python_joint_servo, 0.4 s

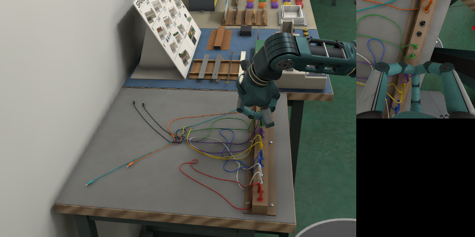R joints -23 -4 110 -31 -86 -156, 353 25 62, -19 -29 -94, -97 21 13, 0, tips 0 -9 136, 6 3 137, -9 5 135. Torso joints 758. Base. Camera 390 978 677, 16 -83 -54, -99 -16 -6
arm.servo_j([-0.407, -0.072, 1.919, -0.546, -1.508, -2.723])
arm.gripper.move(0.000)
arm.move_thumb(0.000, -0.009, 0.136)
arm.move_index(0.006, 0.003, 0.137)
arm.move_middle(-0.009, 0.005, 0.135)
torso.move(0.758)
base.move(0.000, 0.000, 0.000)

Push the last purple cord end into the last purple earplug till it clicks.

arm.servo_j([-0.449, -0.177, 2.006, -0.733, -1.479, -2.164])
arm.gripper.move(0.003)
arm.move_thumb(0.000, 0.006, 0.125)
arm.move_index(-0.011, -0.007, 0.118)
arm.move_middle(0.010, -0.006, 0.119)
